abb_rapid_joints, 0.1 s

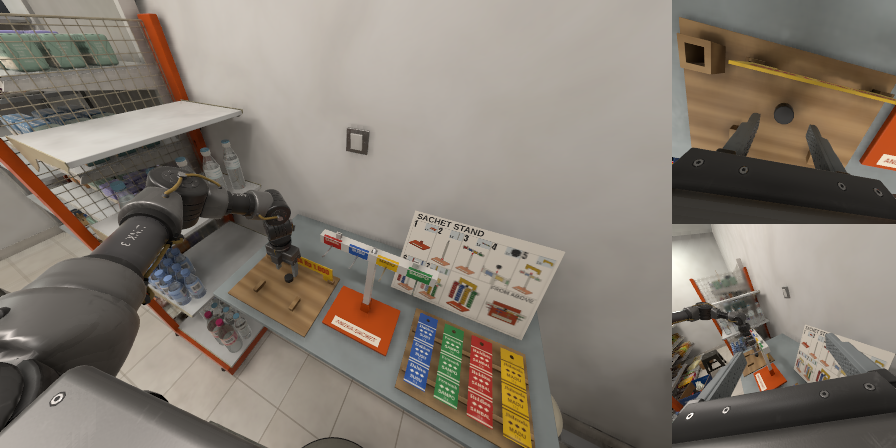R joints -8 55 48 121 -60 31 -106, 428 -405 447, 61 79 -7, 79 -61 -3, 110. L joints 87 34 -121 74 -58 6 -57, 576 354 76, 0 0 -100, -18 -98 0, 65. Torso joints 828. Base. Head 17 40. Camera 131 25 734, 73 23 -64, 30 -95 0
T_ROB_R: MoveAbsJ [-8.3,55.5,47.9,121.4,-60.5,31.3,-105.6], vmax, fine, tool0;
T_ROB_R: g_MoveTo 110.0;
T_ROB_L: MoveAbsJ [87.2,33.9,-121.2,74.4,-57.7,6.2,-57.3], vmax, fine, tool0;
T_ROB_L: g_MoveTo 64.8;
Set_torso [827.9];
Set_base [0.0,0.0,0.0];
Set_head [17.4,40.1];

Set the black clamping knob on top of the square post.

T_ROB_R: MoveAbsJ [-8.4,55.4,47.9,121.3,-60.5,31.4,-105.7], vmax, fine, tool0;
T_ROB_L: MoveAbsJ [84.0,32.8,-121.4,71.3,-55.3,5.8,-58.5], vmax, fine, tool0;
Set_base [0.1,0.0,0.0];
